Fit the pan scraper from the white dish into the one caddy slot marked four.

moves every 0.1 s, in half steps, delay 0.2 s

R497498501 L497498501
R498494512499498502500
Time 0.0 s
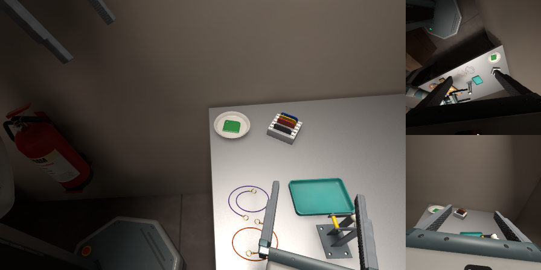C552 R545605294534507594593484468128e454614182 L443553354541590488534498594128e355441394

R499488531499492506500
R499482561497486514500
R499476588492478523500
R498476606486474531500
R496480609481472535493
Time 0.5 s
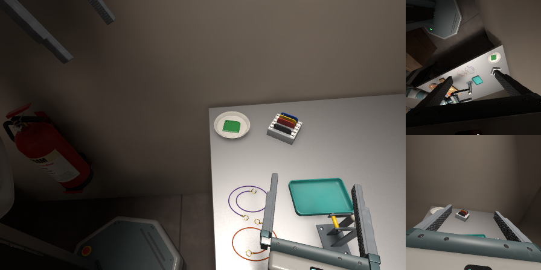C552 R545603300529509595595488472128e459613182 L443553354541591488534498594128e355441394

R494490605476474537500
R490500599472478535490
R485510596468480535500
R482518597466482534490
R478524601463484532500
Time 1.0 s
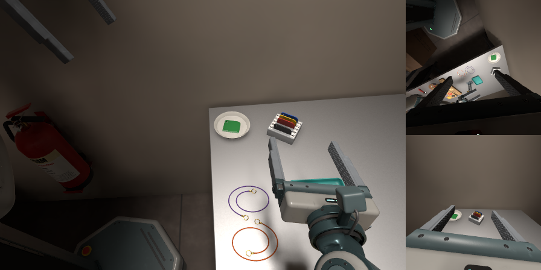C552 R544601321508526596599509489112e486600188 L443553354541591488534497594128e355441394

R473530606460486529490
R469534610456488524500
R465540613453490520490e576496651
R462546614451492515500e568494661
R460552614450494512491
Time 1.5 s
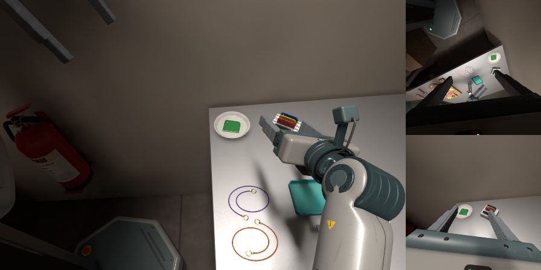C552 R540608342490550586596527495082e506594208 L443553354541591488534497594128e355441394

R457560611449498507500
R454570607449502502500
R453580602450504496500
R452588595451506490500
R450592589453506486500
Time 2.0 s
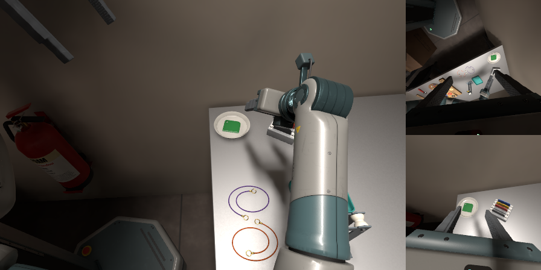C552 R532620364484575564594531488073e516593240 L443553354541591488534497594128e355441394

R449598584456506481500
R448600577459506478500
R446600571461506475500
R452586561468504474500
R458570550474502477500
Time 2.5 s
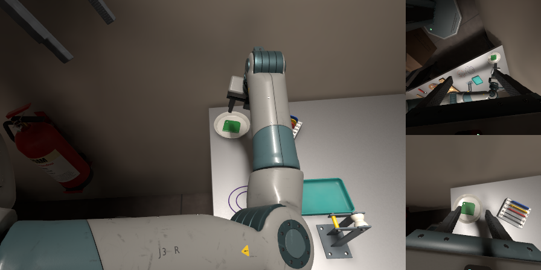C552 R522639381494592539596516476073e516593269 L443553354541591488534498594128e355441394

R471546532484502483500
hold
hold
R497502501499500497500
R498500499
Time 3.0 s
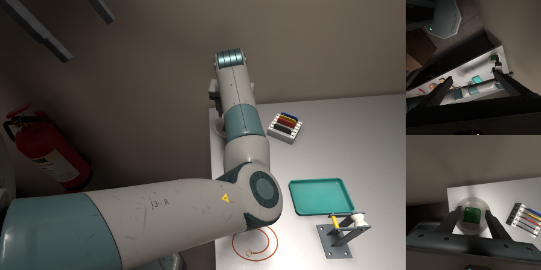C552 R516651389506597525596501474073e509594287 L443553354541590488534498594128e355441394

hold
hold
hold
hold
R497496496
hold
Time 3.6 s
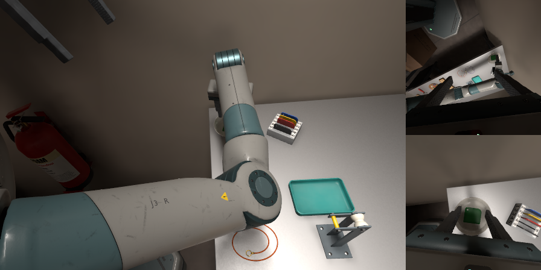C552 R515651389507597525596499474073e509594288 L443553354541590487534498594128e355441394

hold
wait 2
R499504497
R499512497
R500524496499500502500
R500530496
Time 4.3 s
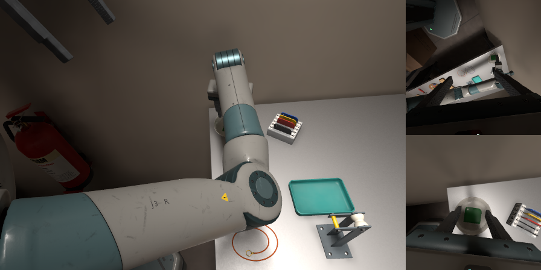C552 R515651389507597525596500474073e509594288 L443553354541590487534498594128e355441394

R500532496
R500530496
R499526497
R499520497
R498512499
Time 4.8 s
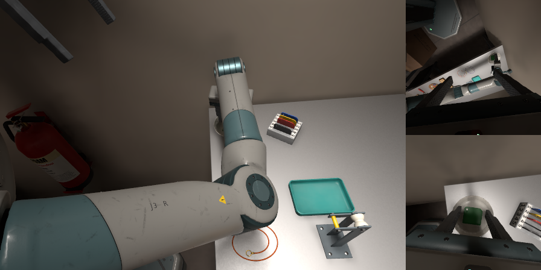C552 R515657389506597524596500474073e508596287 L443553354541590487534498594128e355441394

R498506499
R498502499
R498502499502500501480
hold
hold
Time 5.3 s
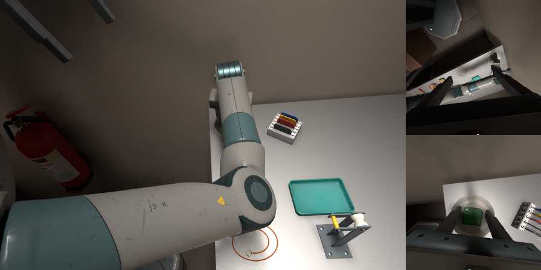C552 R515660389507597525596500474073e507597287 L443553354541590488534498594128e355441394

hold
R498502499500500500500
hold
R498502499500500500490
hold
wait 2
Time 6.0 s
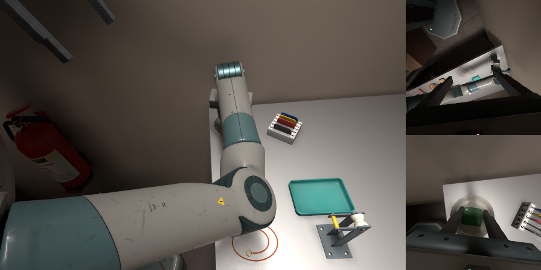C552 R516660389507597525596500474059e507597287 L443553354541590488534498594128e355441394

hold
R499490497
R499474497501502503500 L501500498503502499484e512506511
R504450493502506508500 L513502498508506502500e533508515
R507430490504510514500 L528504494515512501483e556512518
R513420484507518522500 L549508492523520503500e586516516
R517412482509524530500 L564512491529528504486e607522516
R518410478511528535500 L575514488532532503500e622530517
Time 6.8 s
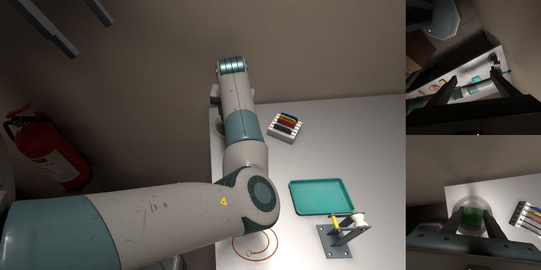C552 R516654388504597526596503471059e509595286 L445553354540591489537495593099e358442395

R518408478513528536500 L576514484532536503486e626536515
R517406477514528537500 L576514481532536503500e618532499
R498500499499500497500 L496498500500500500486
R489526508496490486500
hold
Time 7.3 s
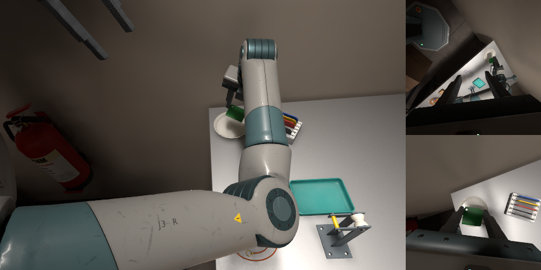C552 R520637384488594533586526456059e514591280 L455556353536593498550482584071e374445397

hold
hold
hold
L501498498501502498500
L512500499505508498500
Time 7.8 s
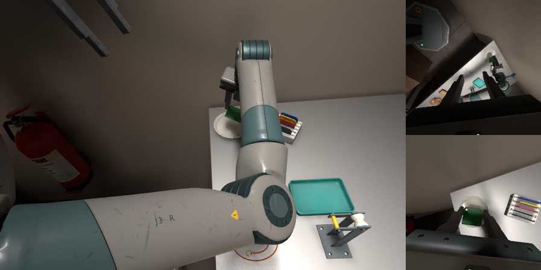C552 R519640385492595531589520459059e513592281 L455555353536593498551482584057e374446398

R496498498 L529500502514520496500
L554504501523534494500
L577506500535550494500
L599510496543564491500e592514467
L617512492552576491500e605520461
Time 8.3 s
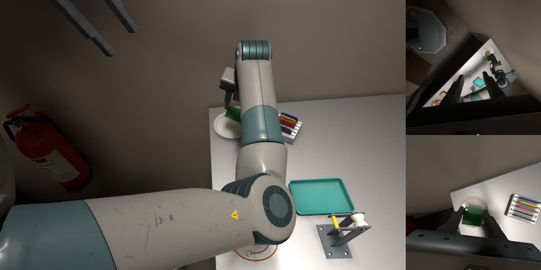C552 R519641385493595531589520460059e513592281 L458556353537593499555478580057e378446397

L629516487558584490500e613526454
L637518477561588492500
L639518469564590491500
L633520462563588493500e613544445
L624518455561582492500e602546448
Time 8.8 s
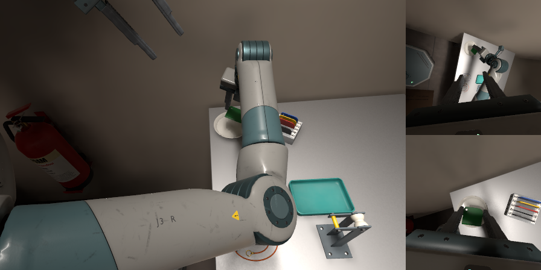C552 R519641385492595531589520460059e513592281 L479558353544590510582456537057e398450389

L609518453554572492500e591546453
L591514458547560493500e575542461
L569510464535548494500
L544506476525532495500
R497498501 L522502484
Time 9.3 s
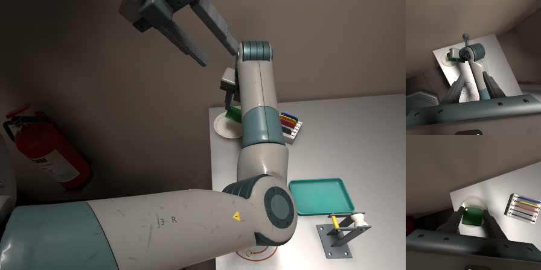C552 R519641385492595531589520460059e513592281 L506563345555582517581453465057e417458379

hold
hold
L497498501
hold
hold
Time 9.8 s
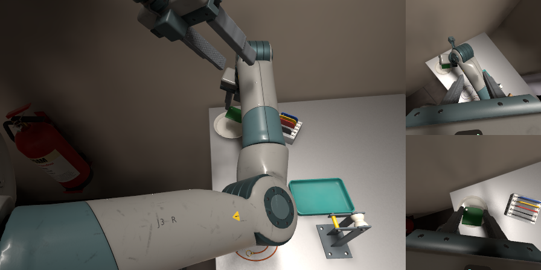C552 R519641385492595531589520460059e513592281 L512564341559579518574457449057e422460375

hold
hold
L493496501
hold
hold
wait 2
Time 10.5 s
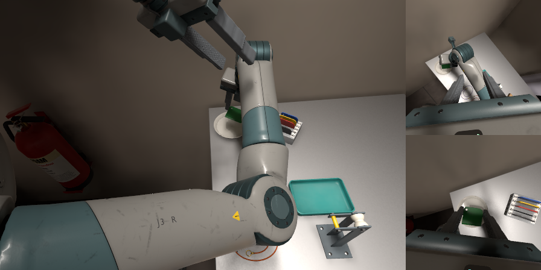C552 R519641385492595531589520460059e513592281 L512564342559579518574456449057e421460376

R501492494502504505500 L496498500500502500484
R504482488504508514500 L496498500500502500470
R511468479507514524500
R515456472512518533500 L497498501500500500491
R519440465515520540500
R519428460518522543500
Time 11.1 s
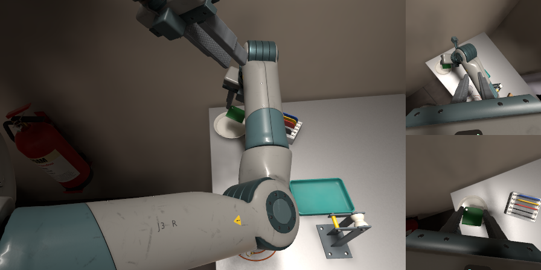C552 R520639384488594533586526457059e513592279 L511564342559579518574457448027e421460376

R517412455518522543500
R513400450519522544500 L496498500
R509388446519520544500
R507378440519518544500
R502370436519516542500e510494439
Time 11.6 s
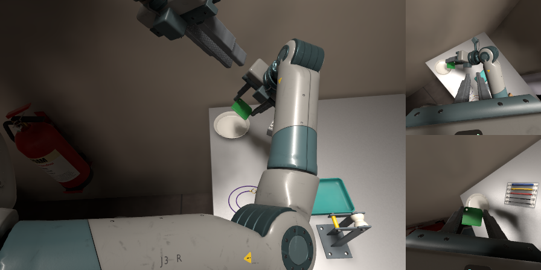C552 R524625376469583546568553450059e516592268 L512564342559579518574457448018e421460376

R498364431520514540500e507494440
R493364428519512537500
R489362426520508535500
R486366424517506532500
R483372425516504529500
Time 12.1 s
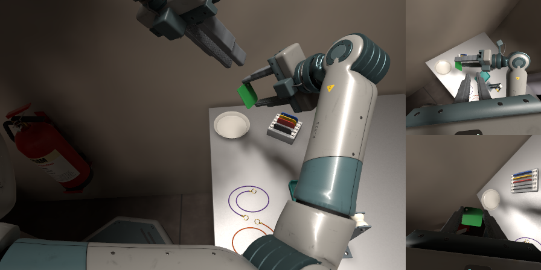C552 R525603365455567559546574451059e518591255 L512564342559579518574457448018e421460376

R484392437513504523500
R486414450511502517500
R489446469
R492470485503500506500
R494488494
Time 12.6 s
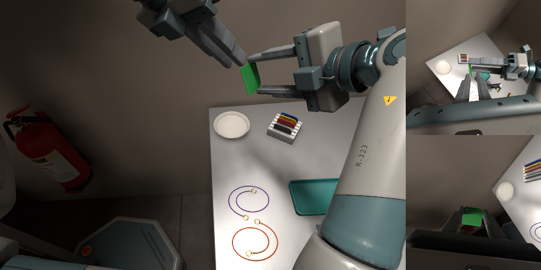C552 R523579351447550568528586458059e520588243 L512564342559579518574457448018e421460376

hold
hold
hold
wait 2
R494498503
hold
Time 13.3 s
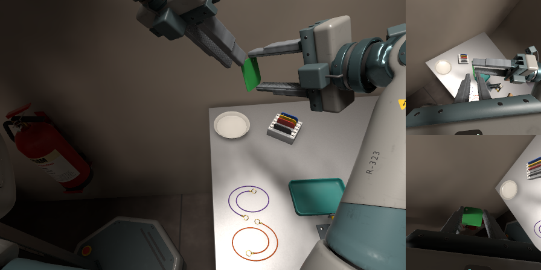C552 R523574348445547569524588460059e520588242 L512564342559579518574457448018e421460376

hold
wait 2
R497498501 L502506501
L508514502497498501500
L516524504
L521530507497496501500
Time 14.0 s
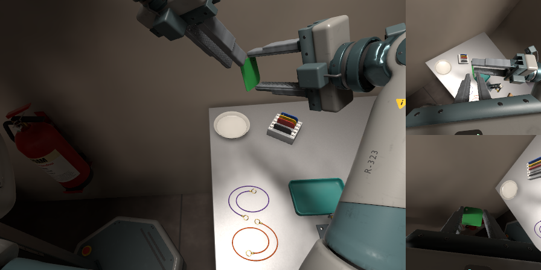C552 R522574348445547569524588460059e520588242 L512564342559579518574457448018e421460376

L523532508
L520528506
L513522505
L508512502
hold
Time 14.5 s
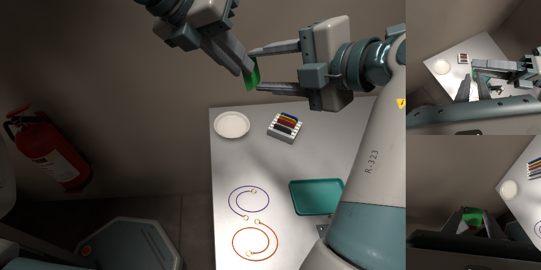C552 R523574348445547569524588460059e520588242 L516570343558580518575457450018e426465377

hold
hold
L497498501500500500482
hold
L497498501
